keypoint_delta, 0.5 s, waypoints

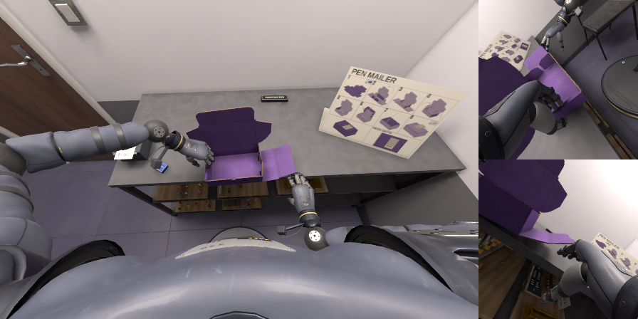R 213 640 231, -3 80 60, -4 -60 80, 91, tips 15 -7 124, 21 98 127, 4 100 125, -13 103 122, -28 100 105. L -149 576 304, 2 100 2, -100 2 6, 23, tips 15 -26 125, 21 -64 124, 4 -64 124, -12 -68 121, -27 -69 110. Base. Head -3 60. Camera 1460, 0 87 50, 100 0 0

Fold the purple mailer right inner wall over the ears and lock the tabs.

R473428537491483497475566421t501541499i500483501m500489500r500493500l500496502 L501512501485499498506500496t500500500i499501500m499482505r500500500l500500500 B500500500 E500500
